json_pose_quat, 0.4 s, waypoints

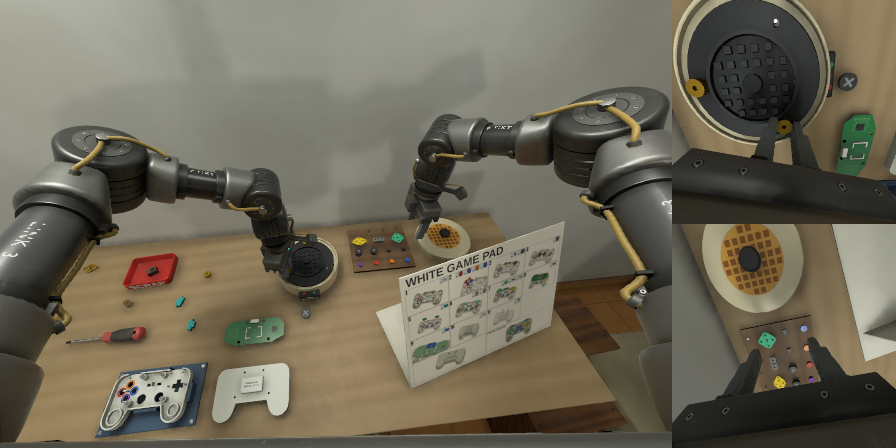R 636 -257 134, 0 0 -100, -99 -11 0, 64. L 530 120 76, 0 0 -100, -98 19 0, 20. Base. Camera 155 -27 703, 65 0 -76, -1 -100 -2
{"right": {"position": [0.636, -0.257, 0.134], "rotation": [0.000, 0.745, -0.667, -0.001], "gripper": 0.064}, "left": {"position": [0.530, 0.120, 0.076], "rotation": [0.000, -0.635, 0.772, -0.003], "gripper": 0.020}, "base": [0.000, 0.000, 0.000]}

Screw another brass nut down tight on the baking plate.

{"right": {"position": [0.636, -0.258, 0.134], "rotation": [0.000, 0.745, -0.667, 0.000]}, "left": {"position": [0.529, 0.118, 0.076], "rotation": [-0.002, -0.210, 0.978, -0.003], "gripper": 0.000}, "base": [0.000, 0.000, -0.001]}
